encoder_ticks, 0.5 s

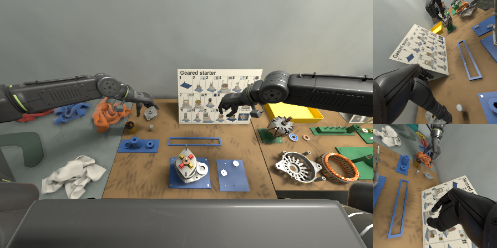R joints 110 63 -120 124 88 -38 6, 449 -161 216, 0 0 -100, 58 82 0, 7, tips 12 26 104, 13 53 105, 6 37 62, -9 34 55, -18 33 50. L joints 96 58 -111 107 103 -39 -23, 497 176 175, -1 0 -100, -46 89 0, 59, tips 12 10 103, 13 -86 105, 5 -36 63, -8 -34 56, -18 -33 50. Torso joints 746. Base. Head 0 56. Camera 125 0 624, 56 0 -83, 0 -100 0
3303,2762,679,3454,3044,1617,2111,7,12,26,104,13,53,105,6,37,62,-9,34,55,-18,33,50,3141,2712,783,3263,3221,1609,1785,59,12,10,103,13,-86,105,5,-36,63,-8,-34,56,-18,-33,50,746,0,0,2048,2048,2686

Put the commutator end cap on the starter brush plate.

3303,2763,679,3454,3044,1617,2110,6,12,26,104,13,53,105,5,37,62,-9,33,56,-18,33,50,2933,2527,928,2793,3470,1448,1250,59,12,10,103,13,-89,103,5,-36,63,-8,-34,55,-17,-33,50,746,0,0,2048,2049,2684
